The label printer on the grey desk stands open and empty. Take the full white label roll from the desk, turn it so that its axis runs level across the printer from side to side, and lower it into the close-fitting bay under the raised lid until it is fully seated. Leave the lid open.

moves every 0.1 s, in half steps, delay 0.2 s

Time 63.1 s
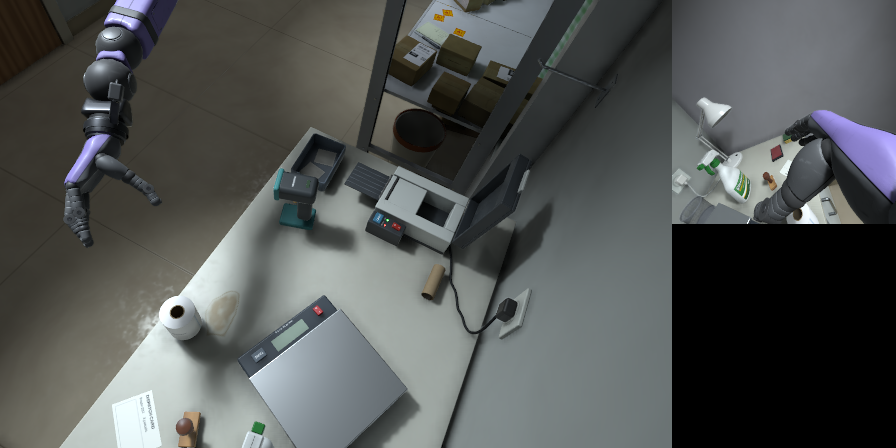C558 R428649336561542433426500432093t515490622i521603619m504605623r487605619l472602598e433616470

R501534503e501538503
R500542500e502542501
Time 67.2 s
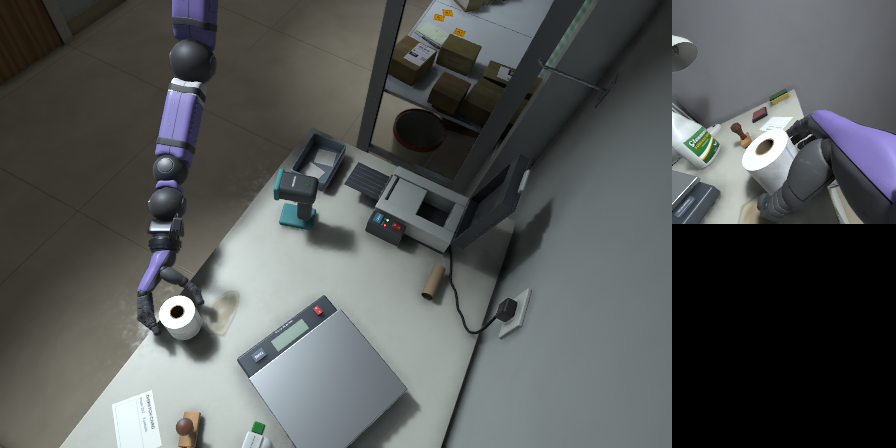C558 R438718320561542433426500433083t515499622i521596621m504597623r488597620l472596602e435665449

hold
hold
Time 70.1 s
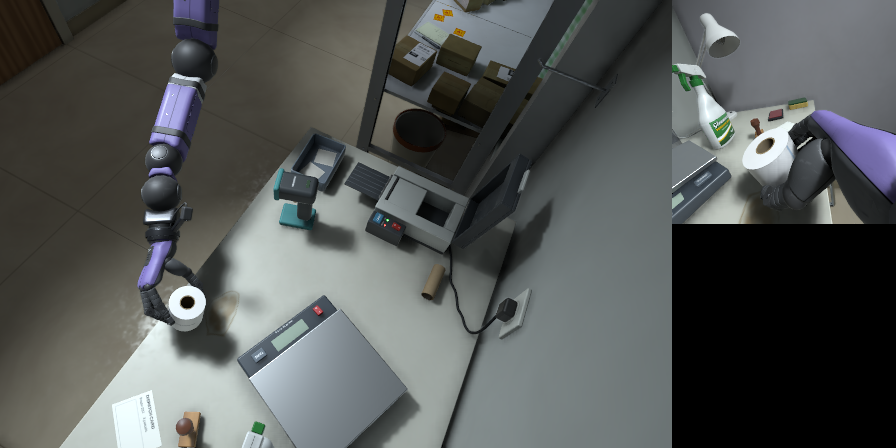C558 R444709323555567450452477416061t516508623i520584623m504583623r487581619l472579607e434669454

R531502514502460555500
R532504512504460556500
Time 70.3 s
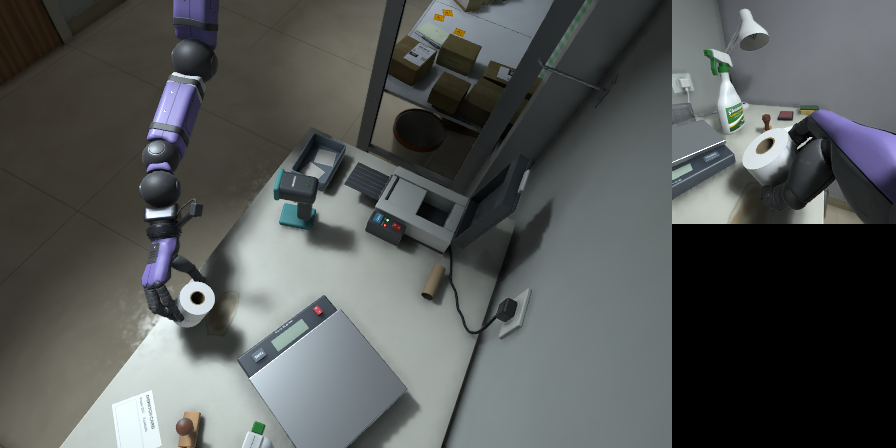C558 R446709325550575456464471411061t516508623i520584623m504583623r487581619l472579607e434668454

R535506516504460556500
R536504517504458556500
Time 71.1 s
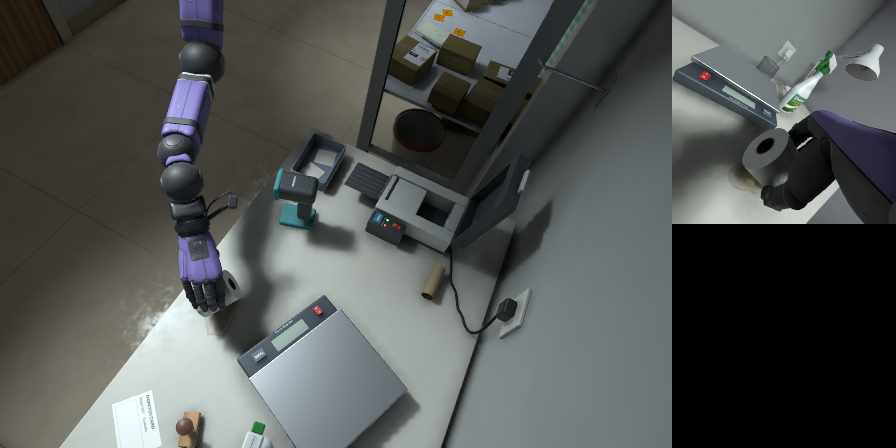C558 R459712333494596474544479413061t515508623i520584623m504583623r487582619l472579607e441667451

R531520518504464549500
R521524515504472537500
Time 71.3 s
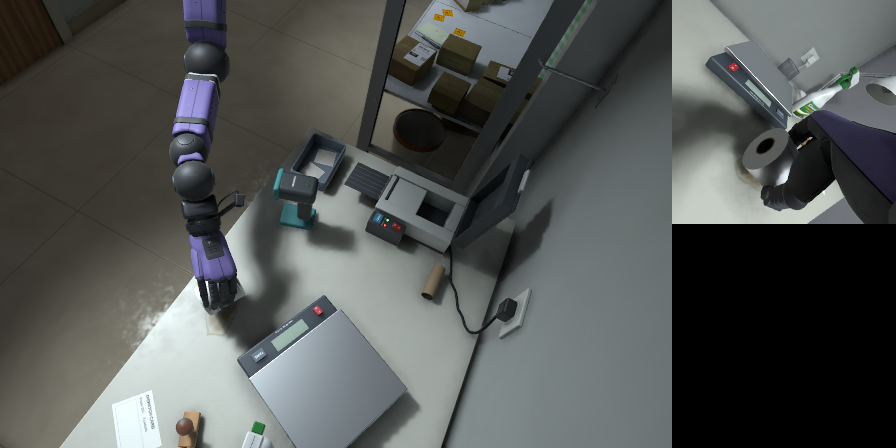C558 R462714335479594473559490420061t515508623i520584623m504583623r487582619l472579607e444667451

R512524507503484523500
R505524503
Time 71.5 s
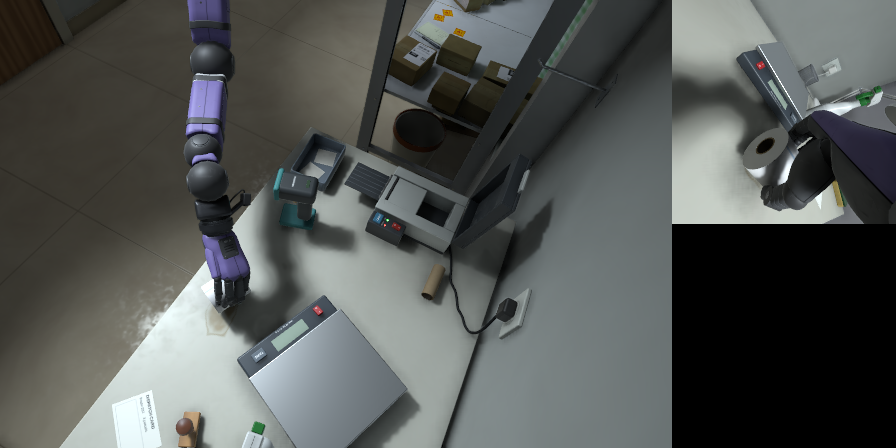C558 R463716336472592472565497424061t515508623i520584623m504583623r487582619l472579607e446667451

R500516500499498502500
R500510500t498527494i500482499
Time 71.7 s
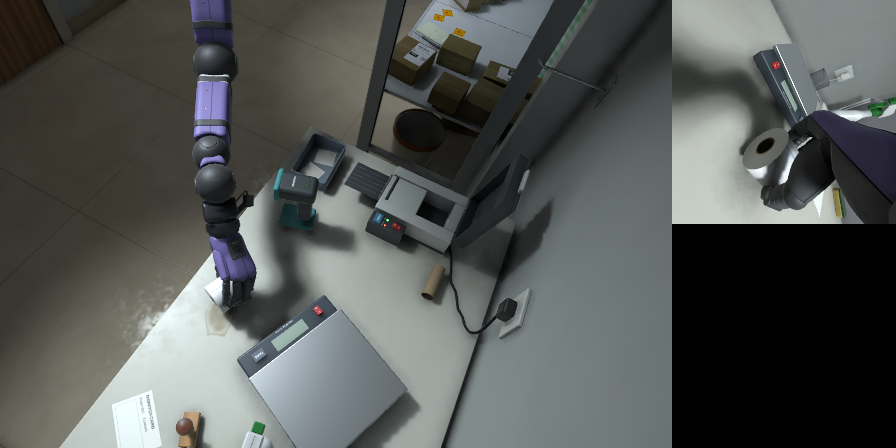C558 R464719336469591472567500426061t516508623i520584623m504583623r487582619l472579607e447667451

hold
hold
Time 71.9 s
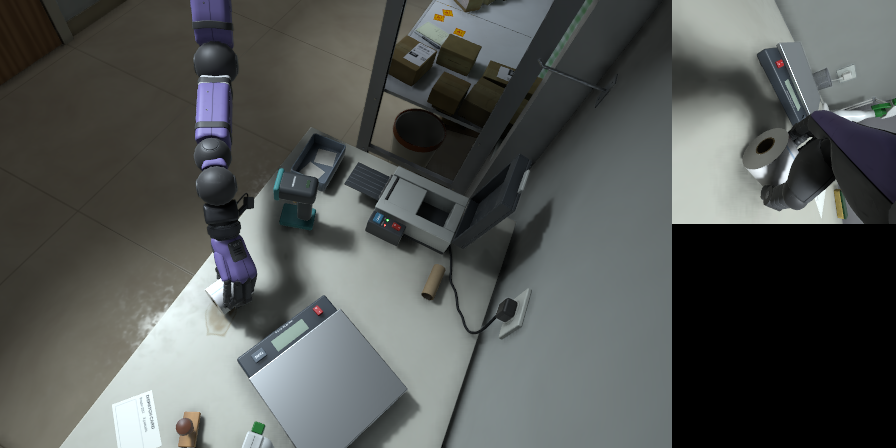C558 R464719336469591471568500426061t515508623i520584623m504583623r487582619l472579607e447667451

hold
Rt498520497i500487500m501491499r501496500l501498501
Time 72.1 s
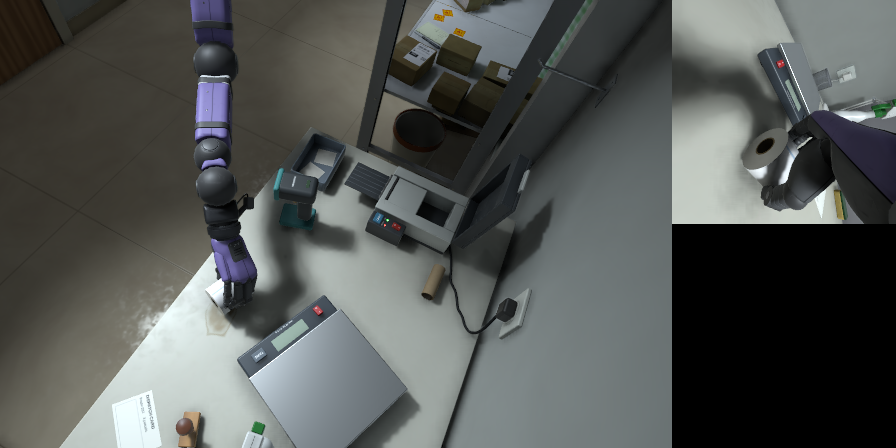C558 R464719336469591471568499426061t515508623i521584623m504583623r487582619l472579607e447667451

Rt499507499i500496500m500497499r500499500l500500501
R500498500t500499500i500501500m500501500r500501500l500501500
Rt500498500i500502500m500502500r500502500l500503499
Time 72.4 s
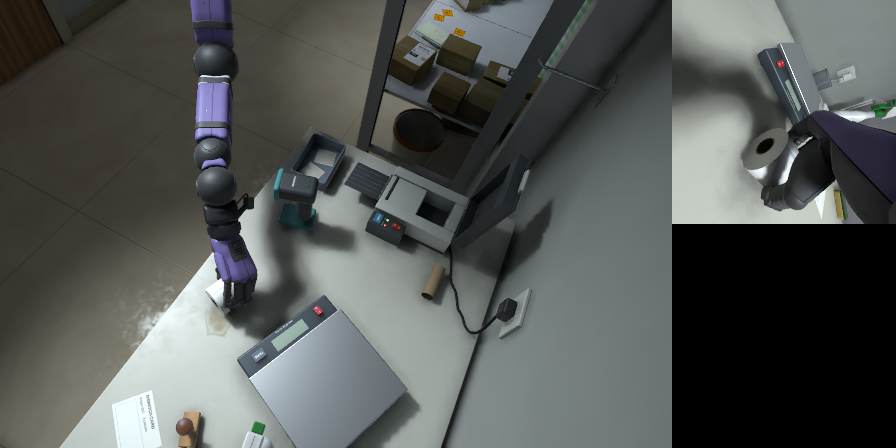C558 R464719336469591471568499426062t515507623i521585623m504584623r488582620l472578607e447667451

R500496500t500497500i500503500m500503500r500503500l500504499
R500494500t500496500i500503500m500504500r500504500l500505499
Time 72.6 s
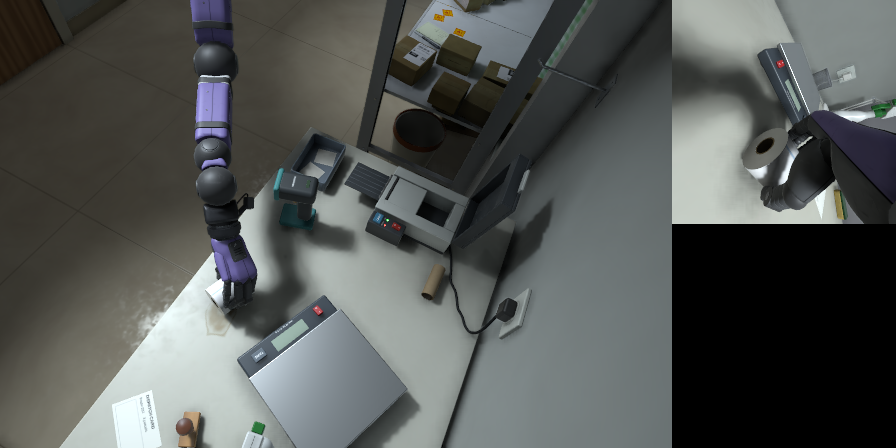C558 R464719336469591471568499426065t515506623i521587623m504585623r487583620l472580607e447667451

R498484499t500490499i500510498m500511500r500511500l500514495
R498470499t500485499i500514497m500516500r500520500l501518493
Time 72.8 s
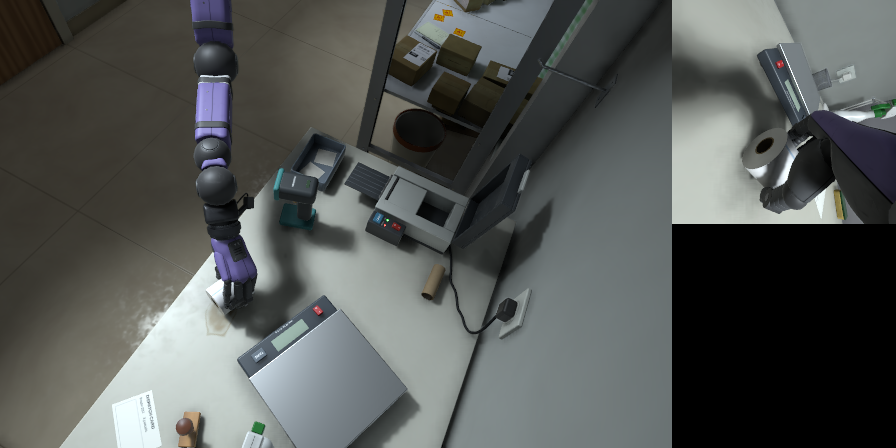C558 R464719336469591471568499426069t515504623i521589623m504588623r487586620l472583606e447667451

R498452499500508496500i500512497m500514500l500514494
R497442501500516488500
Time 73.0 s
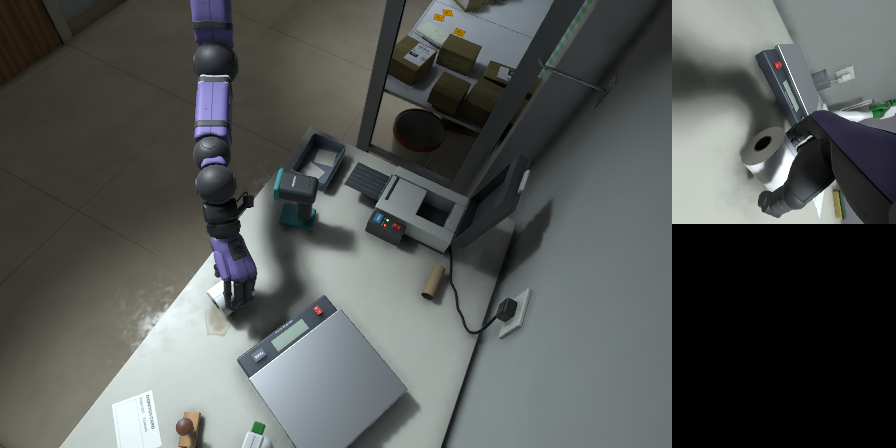C558 R464715336469591471567499426092t515493622i521599620m504600623r487601620l473597601e447667451

R495456504501530475500t500499500l499503498
R491478504500542465500
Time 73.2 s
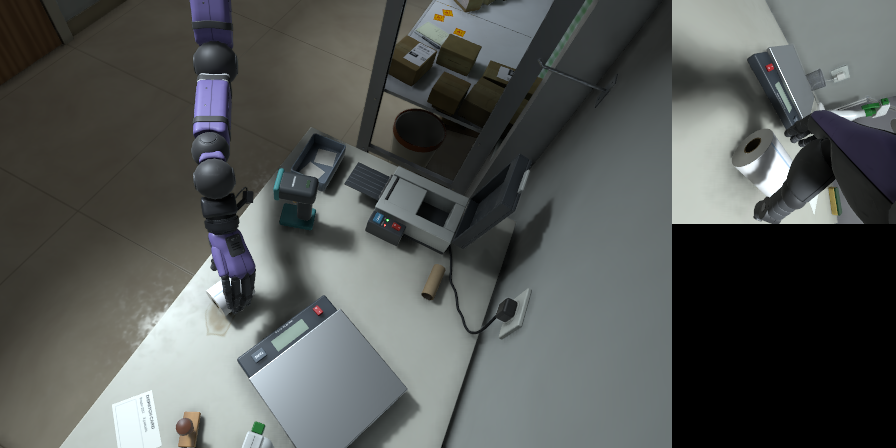C558 R464709336472592473562496422093t515489622i521603619m504604623r487606620l472600599e447667452

R490492506498548460500t500501500
R491494507497550459500
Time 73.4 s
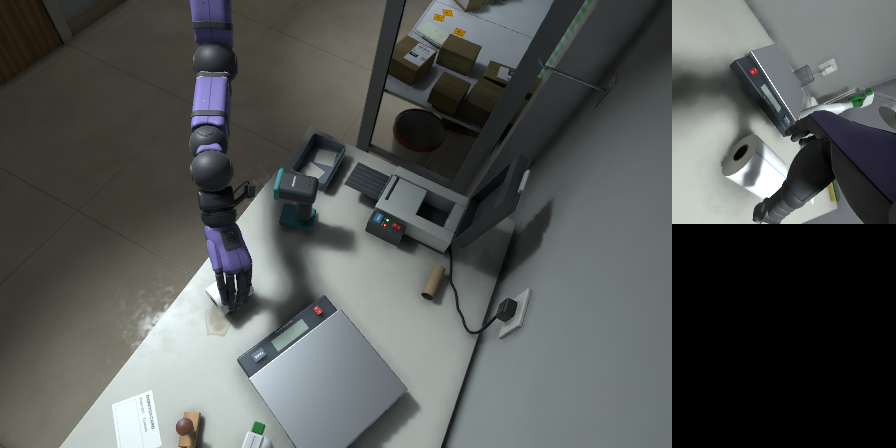C558 R463708337479595476552490415093t515489622i521603619m504604623r487606620l472601599e446668453

R490494506500550458500
R490494506500550458500
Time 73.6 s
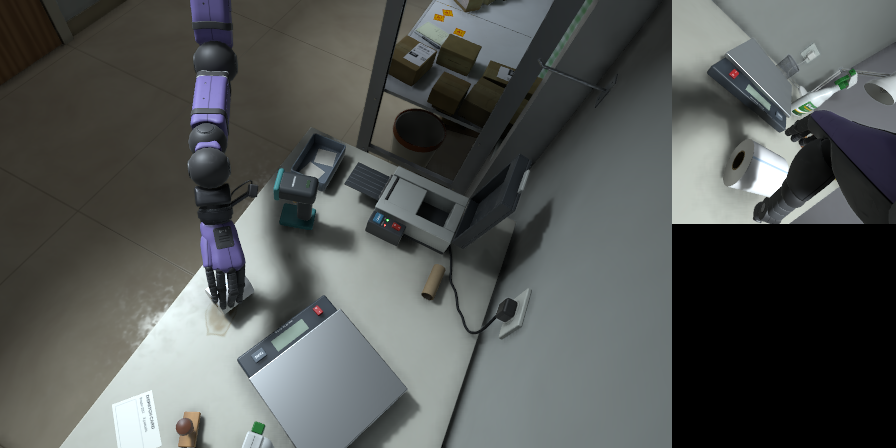C558 R462707338491597478530482406093t515490622i521603619m504604623r487606620l472602598e446670456

R488492505498550460500
R490496508498550460500
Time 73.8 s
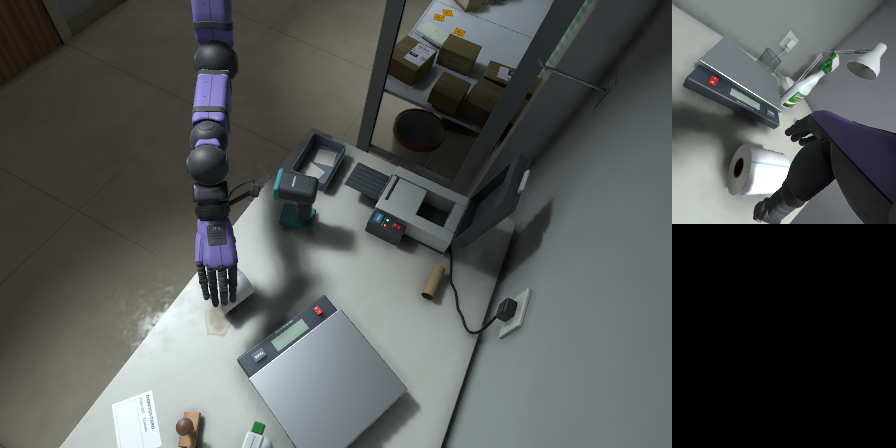C558 R462706338500598479515479403093t515490622i521603619m504604623r487606620l472602598e446671458

R490496508500550458500
R489494507498550457500
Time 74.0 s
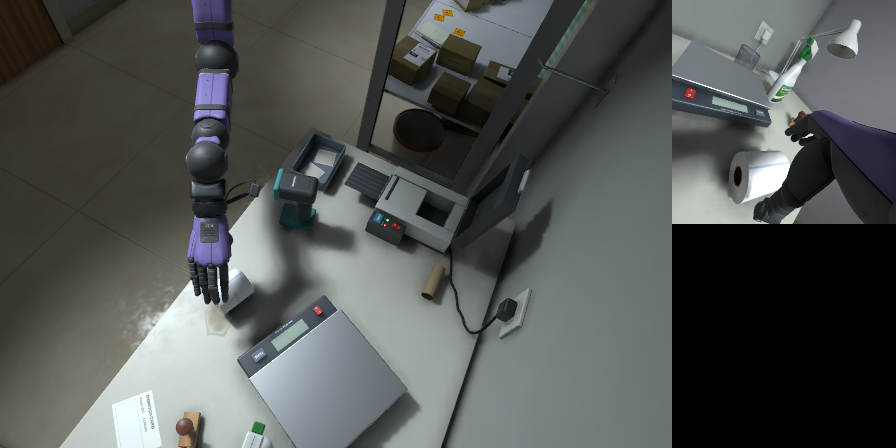C558 R461706339513597477490478403093t515490622i521603619m504604623r487606620l472602598e447672460

R490494508497548459500
R492496509498548460500
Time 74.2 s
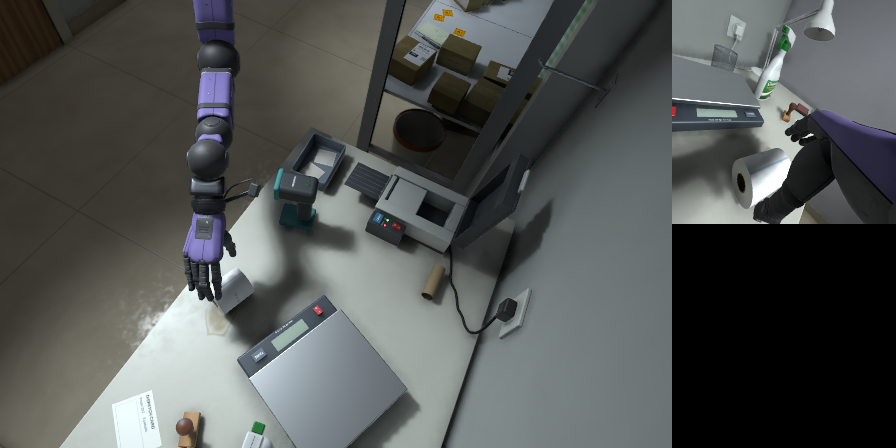C558 R460705339521594475475480405093t515490622i521603619m504604623r487606620l472602598e447673462

R490496508498548460500
R491496507498548460500
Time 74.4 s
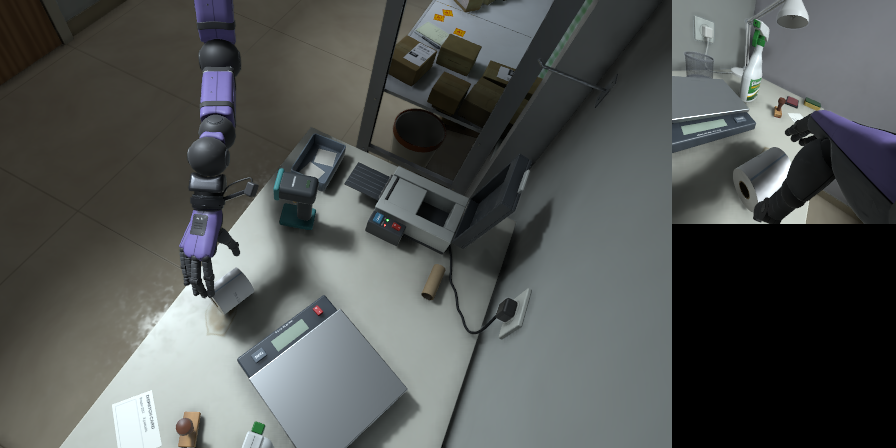C558 R460704340530591470457484411093t515490622i521603619m504604623r487606620l472602598e447674464

R493498508500542465500
R494498506500534472500
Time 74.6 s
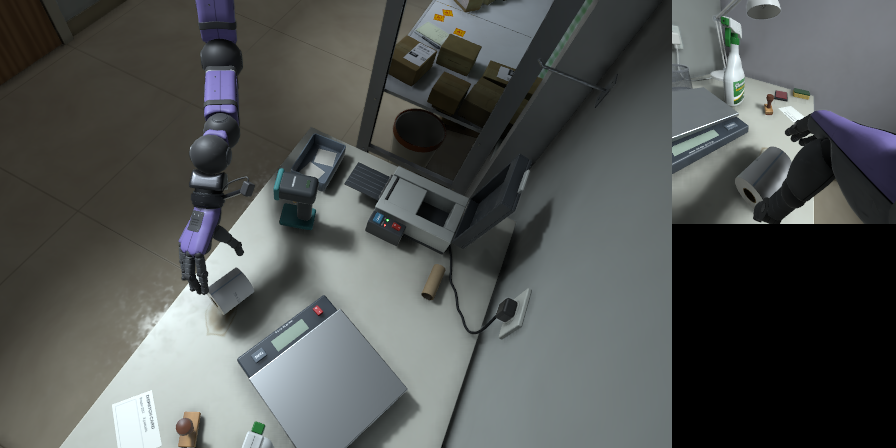C558 R459704341537586463441491420093t515490622i521603619m504604623r487606620l472602598e448675465

R495498504500522481500
R498500503500514488500
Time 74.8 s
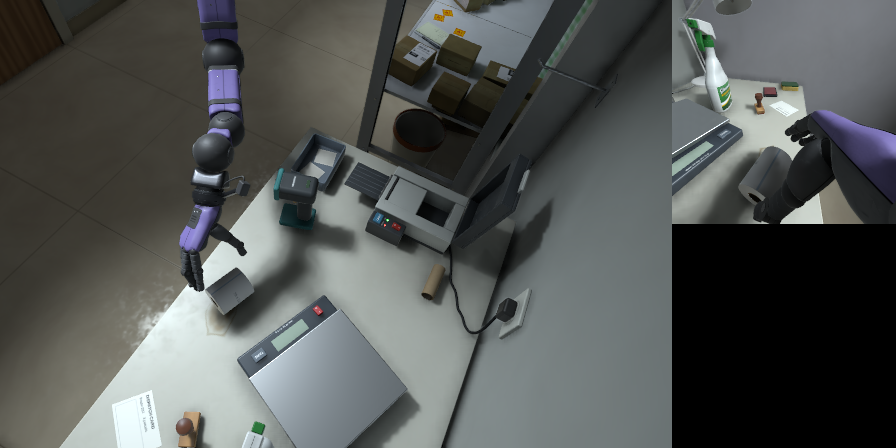C558 R459703341541581459431498428093t515490622i521603619m504604623r487606620l472602598e449675466

hold
hold
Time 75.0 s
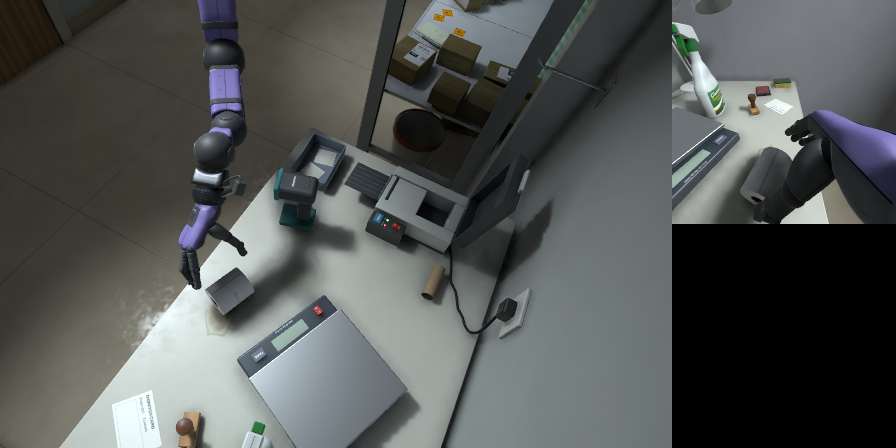C558 R458703341542579456427502432093t515490622i521603619m504604623r487606620l472602598e449675466

R498500499500500500500
hold
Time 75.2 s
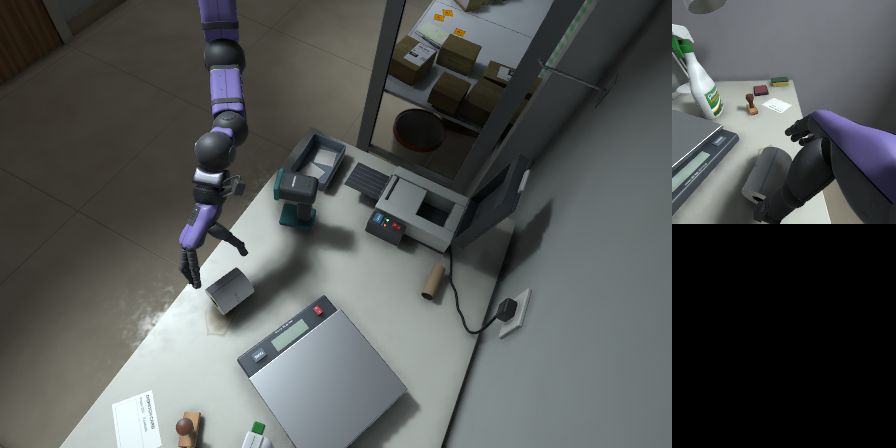C558 R458703341543579456426502433093t515490622i521603619m504604623r487606620l472602598e449675466

R500500500
hold
Ri499500500m500488501r500494502l500499501
Ri497500500m500459493r500468502l501484506
Ri495500500m501445480r501444487l505455503
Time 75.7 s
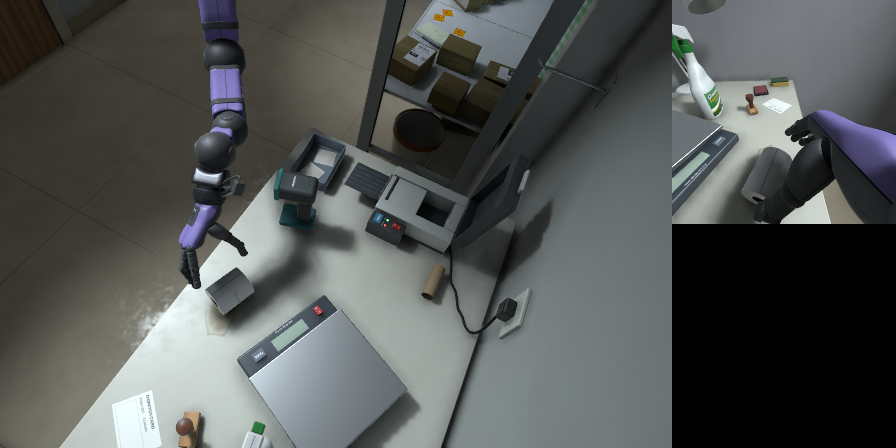C558 R458703341543579456426502433093t515490622i521603619m504602624r487604620l472601598e449675466

Rm502451469r503439465l508440484
Rr504460459l508453470
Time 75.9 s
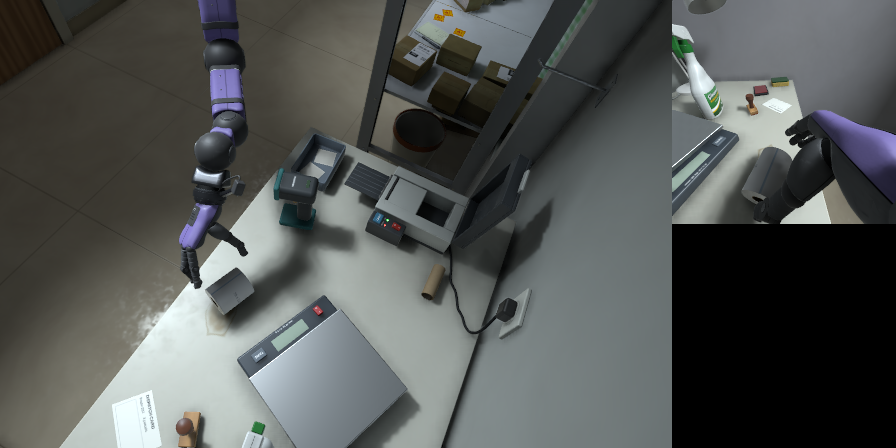C558 R458703341543579456426502433079t515490622i518603619m504565617r487572621l473582605e449675466

Rr503483471l505477474
Rm501495492l503492484
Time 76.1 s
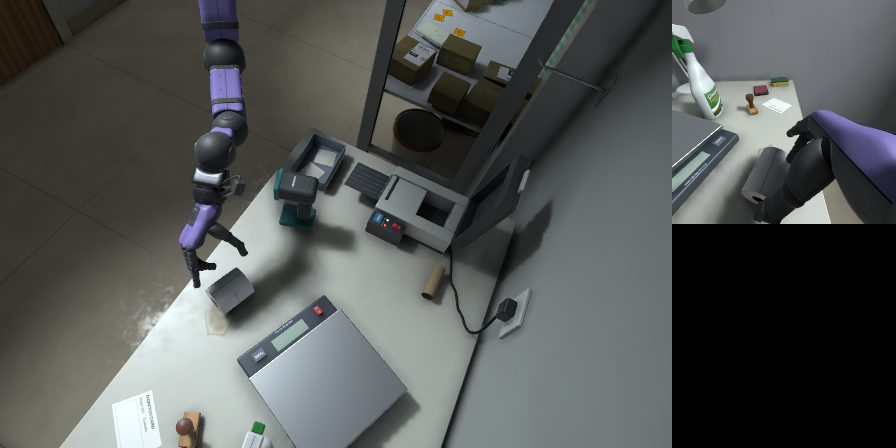C558 R458703341543579456426502433067t515490622i516603619m505541596r490536592l479540588e449675466

Rm501497493r500499495l502497493
R502508497t500501500i500499500l502498495
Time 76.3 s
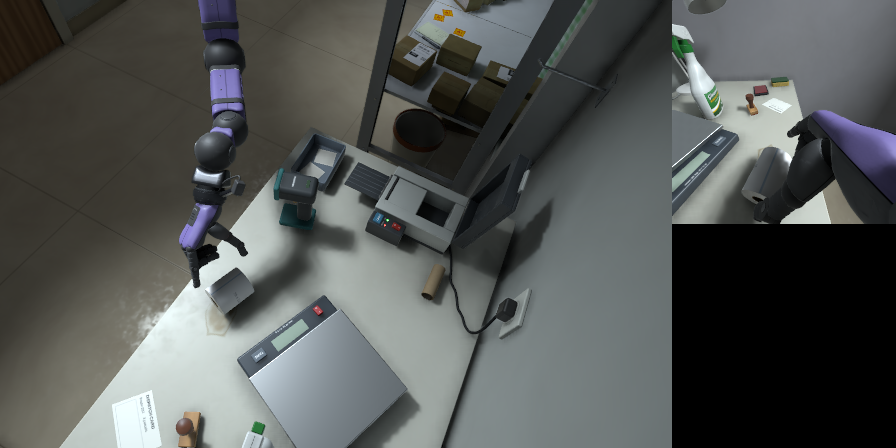C558 R458703341543579456426502433066t515490622i516603619m506539593r491532581l480535577e449675466

R504522489t500508501i500493502m500499497r500499497l502499497
R507534484498498499500t500503500i500498501m500500499r500500499l501500499
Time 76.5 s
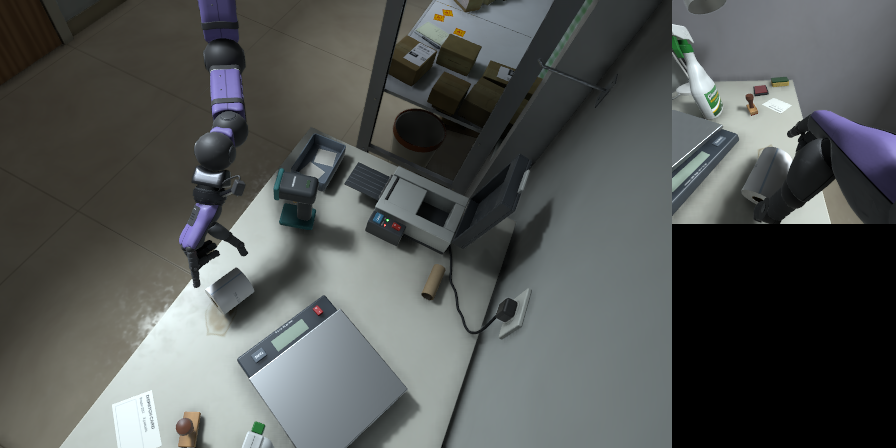C558 R458703341543579456426502433065t515490622i516603619m506536588r491532579l481533573e449675466

R510538480t500507501i500493502l501500499
R510534483t500500499i500501500l501501500
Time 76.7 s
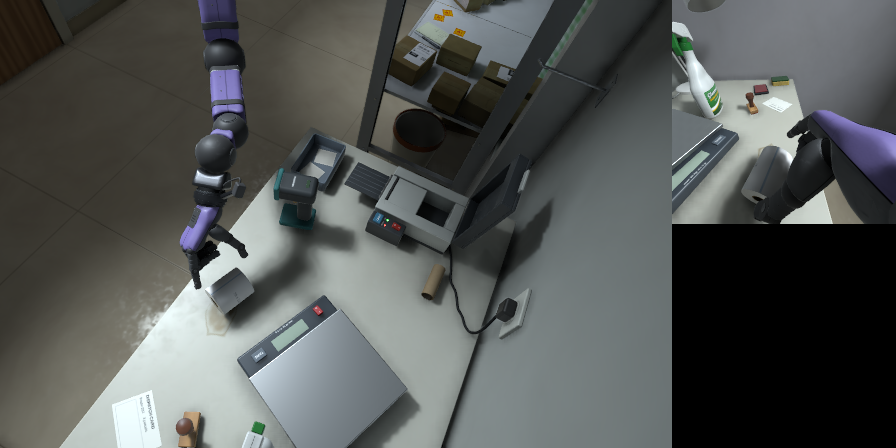C558 R459707339543579456427502432058t515495623i516599620m506536586r491531577l481532571e449674465

R513524487
R510516492
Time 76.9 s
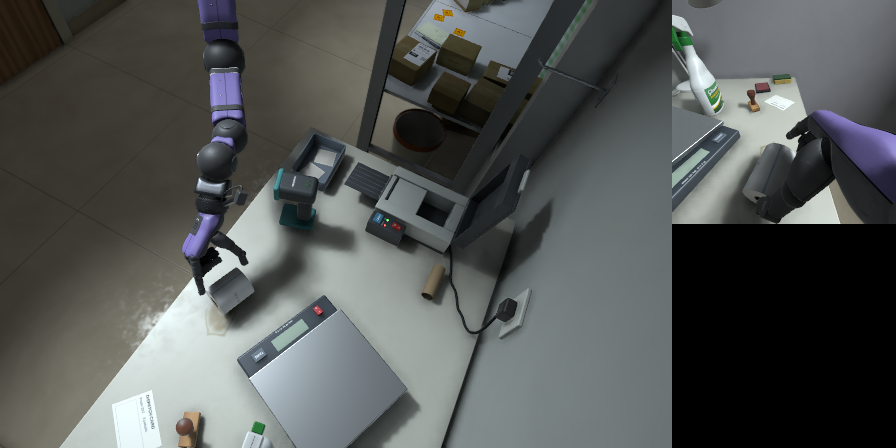C558 R460710338543579456427502432055t515496623i516597621m506536586r491531578l481532571e449674463

R505510496
R502504497
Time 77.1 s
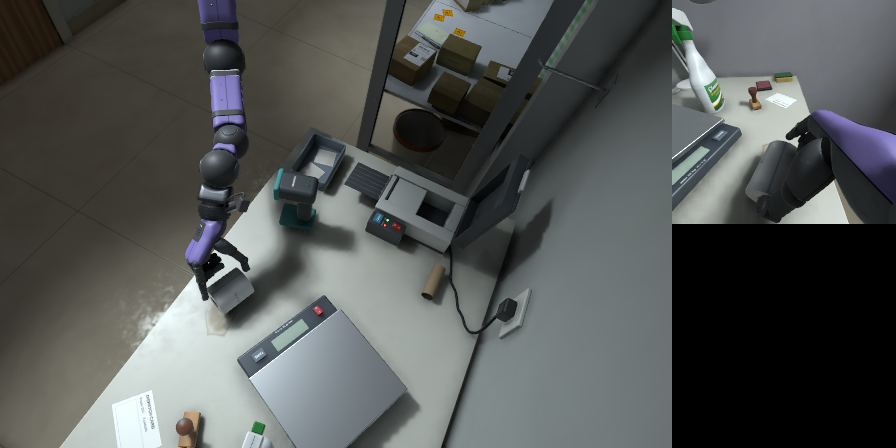C558 R461712337543579456427502432057t515496622i516599620m506536586r491532578l482532571e450673462

hold
hold
